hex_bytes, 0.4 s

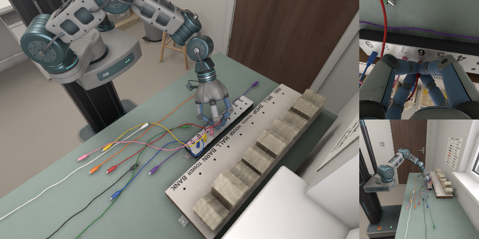R 103 605 431, 22 85 -48, 97 -21 7, 5, tips 0 -10 152, 8 0 152, 0 14 155, -17 0 156. Camera 1404, -4 80 60, 100 5 0

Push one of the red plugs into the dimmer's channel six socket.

8397E6867800800800FFF800800800800800800800800800800800800
